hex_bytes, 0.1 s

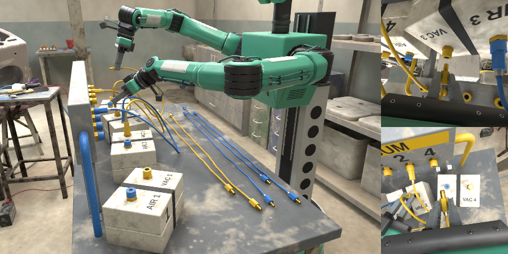R -308 197 1200, -32 94 -12, -34 1 94, 15. L -290 301 1073, -81 57 14, -17 -1 -99, 15. Base. Camera 1270, 0 36 93, 100 1 0

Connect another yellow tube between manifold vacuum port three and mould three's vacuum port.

800800800800800800FF48177FB804800800800FFF800800800
